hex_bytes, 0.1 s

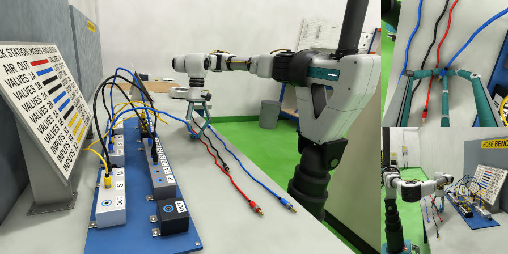R 35 338 803, 1 99 -14, -100 1 -4, 8, tips 0 -15 199, 5 6 197, -5 6 197. Base. Camera 354, 2 35 94, 100 -6 0

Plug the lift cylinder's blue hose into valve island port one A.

80C8027A87F48657FEFFF8008008008008008007F27EF800800800800
